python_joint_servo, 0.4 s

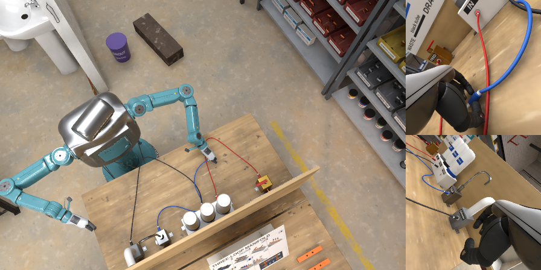R joints 88 98 -70 132 79 -37 11, 483 -335 179, 36 5 -93, 81 48 34, 14, tips 17 27 107, 17 68 108, 6 44 74. L joints 49 76 -51 111 36 -57 52, 535 439 -3, 6 15 -99, -98 -15 -8, 9, tips 17 -29 106, 18 -64 108, 7 -43 69. Torso joints 202. Base. Camera 1022 73 1897, -32 21 -93, 62 79 -3
right.servo_j([1.535, 1.704, -1.220, 2.300, 1.372, -0.641, 0.184])
right.gripper.move(0.014)
right.move_thumb(0.017, 0.027, 0.107)
right.move_index(0.017, 0.068, 0.108)
right.move_middle(0.006, 0.044, 0.074)
left.servo_j([0.857, 1.329, -0.891, 1.932, 0.635, -0.995, 0.916])
left.gripper.move(0.009)
left.move_thumb(0.017, -0.029, 0.106)
left.move_index(0.018, -0.064, 0.108)
left.move_middle(0.007, -0.043, 0.069)
torso.move(0.202)
base.move(0.000, 0.000, 0.000)

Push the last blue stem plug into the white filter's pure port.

right.servo_j([1.535, 1.703, -1.219, 2.299, 1.371, -0.642, 0.185])
right.move_thumb(0.018, 0.027, 0.107)
left.servo_j([0.858, 1.325, -0.891, 1.929, 0.634, -0.996, 0.915])
left.gripper.move(0.003)
left.move_thumb(0.017, -0.033, 0.107)
left.move_index(0.018, -0.059, 0.108)
left.move_middle(0.007, -0.043, 0.074)
